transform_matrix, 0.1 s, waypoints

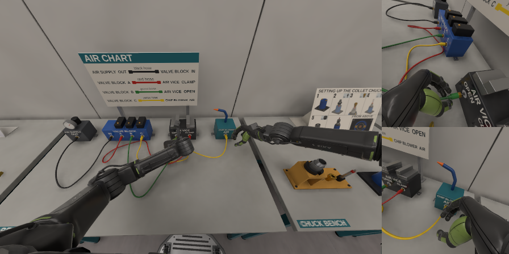R 530 -204 119, -3 42 -91, 100 8 1, 28, tips 15 25 124, 24 68 125, 7 68 125, -10 40 66, -22 39 59. L 562 116 50, 72 -16 -67, 7 -95 30, 11, tips 15 -33 124, 24 -60 125, 6 -59 125, -10 -40 66, -22 -39 60. Base. Camera 105 2 629, 71 4 -70, 5 -100 0
right matrix: -0.079 0.996 -0.026 0.530 0.905 0.083 0.417 -0.204 0.418 0.009 -0.908 0.119; gripper: 0.028; thumb: 0.015 0.025 0.124; index: 0.024 0.068 0.125; middle: 0.007 0.068 0.125; ring: -0.010 0.040 0.066; little: -0.022 0.039 0.059
left matrix: 0.691 0.069 0.719 0.562 0.265 -0.950 -0.164 0.116 0.672 0.305 -0.675 0.050; gripper: 0.011; thumb: 0.015 -0.033 0.124; index: 0.024 -0.060 0.125; middle: 0.006 -0.059 0.125; ring: -0.010 -0.040 0.066; little: -0.022 -0.039 0.060
base: 0.000 0.000 0.000

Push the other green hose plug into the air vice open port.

right matrix: -0.074 0.997 -0.027 0.530 0.903 0.078 0.422 -0.203 0.422 0.006 -0.906 0.119; gripper: 0.027; middle: 0.007 0.068 0.126; ring: -0.010 0.041 0.065; little: -0.022 0.039 0.060
left matrix: 0.697 0.062 0.714 0.562 0.260 -0.950 -0.172 0.115 0.668 0.306 -0.678 0.050; gripper: 0.000; thumb: 0.015 -0.039 0.124; index: 0.024 -0.053 0.125; middle: 0.006 -0.052 0.125; little: -0.021 -0.039 0.060
